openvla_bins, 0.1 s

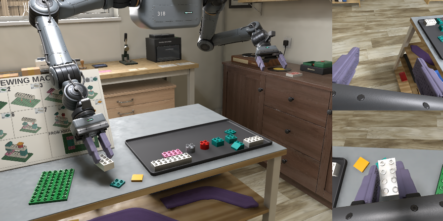R -178 129 858, 47 82 -31, -78 22 -59, 30. L 497 -205 1401, 11 76 -64, -99 10 -6, 94. Base. Camera 471, -3 -95 -32

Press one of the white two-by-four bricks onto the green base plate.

113 130 122 128 143 133 0 128 128 128 128 128 128 255 128 128 128
